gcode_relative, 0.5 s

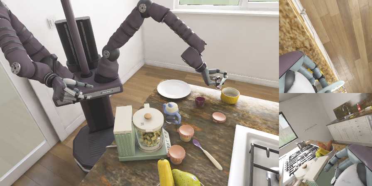R 531 40 225, 14 90 -41, 99 -11 9, 47, tips 15 -2 140, 15 85 141, 7 35 80, -9 32 70, -22 32 63. L 496 762 88, 54 84 -9, 1 10 99, 0, tips 18 -32 121, 17 -49 124, 7 -37 65, -10 -37 57, -23 -35 52. Camera 1159 102 627, -79 19 -59, 28 96 -7

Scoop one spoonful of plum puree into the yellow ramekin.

T1 G91 G1 X0.0 Y0.1 Z0.0 A0.0 B0.0 C0.0 S47.1
T2 G91 G1 X3.0 Y53.7 Z-9.2 A0.0 B-0.2 C1.2 S0.0
T2 M100 (thumb) -0.2 -1.0 -0.9
T2 M100 (index) 0.8 0.7 -0.5
